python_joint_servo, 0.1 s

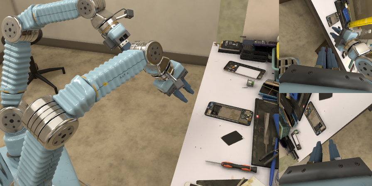R joints -14 14 6 83 -40 61 -75, 600 -201 82, 56 -9 -83, -82 -22 -53, 24. L joints -11 18 38 76 -16 61 -132, 494 -67 176, 37 -59 -72, -7 -79 61, 7. Torso joints 236. Camera 166 -832 695, 31 72 -62, 90 -44 -6
right.servo_j([-0.245, 0.247, 0.109, 1.444, -0.691, 1.071, -1.306])
right.gripper.move(0.024)
left.servo_j([-0.185, 0.318, 0.663, 1.331, -0.275, 1.058, -2.308])
left.gripper.move(0.007)
torso.move(0.236)

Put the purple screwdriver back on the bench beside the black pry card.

right.servo_j([-0.229, 0.087, 0.122, 1.621, -0.552, 0.927, -1.114])
left.servo_j([-0.208, 0.356, 0.655, 1.386, -0.297, 0.897, -2.260])
left.gripper.move(0.000)
